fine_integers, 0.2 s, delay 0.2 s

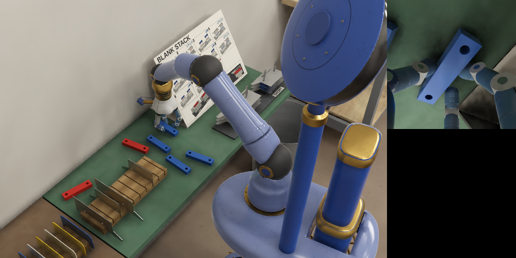R 543 -168 23, -1 -5 -100, -14 -99 5, 29, tips 0 -28 147, 13 10 148, -20 12 146. Base. Camera -226 1026 1379, 34 -63 -70, -88 -47 -1
54264,-16839,2313,30827,-2218,-155,2927,0,-2756,14743,1344,959,14816,-2046,1225,14639,0,0,0

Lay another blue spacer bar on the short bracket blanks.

54236,-16857,6096,30754,-2215,-84,1389,0,-2506,14671,479,296,14630,-2061,1221,14634,5,7,0
